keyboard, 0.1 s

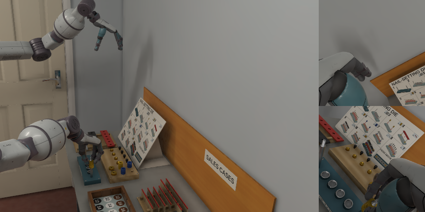R -296 772 1333, 2 100 2, 75 -3 66, 14, tips 22 39 153, 34 72 154, 9 74 154. L -279 301 1807, 0 100 0, -89 0 -45, 119, tips 22 14 152, 30 -130 154, 6 -130 154. Base. Camera 888, 2 34 94, 100 -5 0

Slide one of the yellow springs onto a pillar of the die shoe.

R> f12 x14
